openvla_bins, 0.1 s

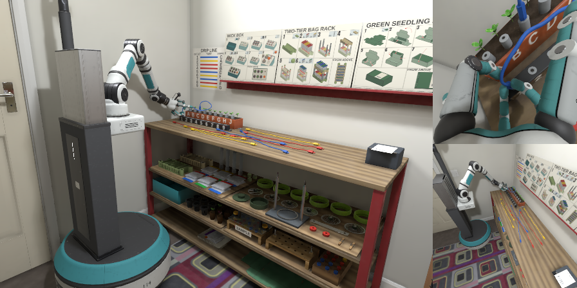R -240 -243 2059, 74 39 55, -41 91 -8, 21, tips 0 -19 133, 113 -37 129, 12 13 131, -12 14 132, -113 -37 129. Base. Camera 1173, 2 -96 -27

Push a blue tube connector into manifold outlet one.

129 129 128 128 128 128 32 128 128 128 128 128 128 127 128 128 128 128 128 128 128 128 128 128 128
